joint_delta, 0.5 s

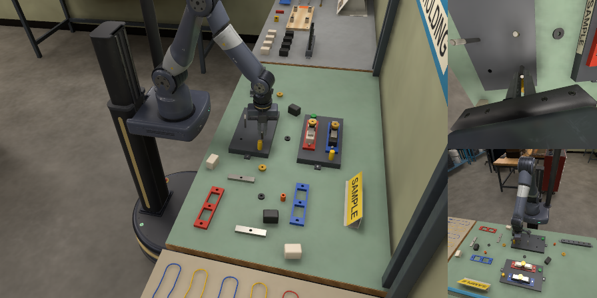R joints 8 35 104 0 41 72, 441 -53 919, 0 0 -100, 99 17 0, 9. Torso joints 546. Base. Camera 630 -1112 1816, -23 70 -67, 96 26 -6

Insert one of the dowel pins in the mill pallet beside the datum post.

R499510503496486505491 B500500500
